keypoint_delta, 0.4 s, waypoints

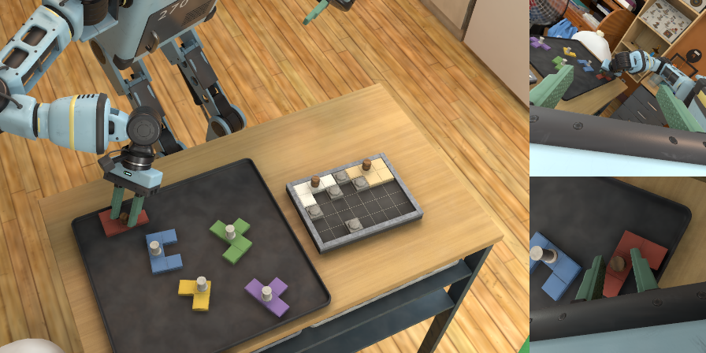R -297 1129 756, -27 80 -54, -89 1 45, 34. L 52 859 1140, -58 7 -81, -77 -36 52, 110. Base. Camera 1984, 0 79 61, 100 0 0

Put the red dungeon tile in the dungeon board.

R500500500470501515530500484 L500500500
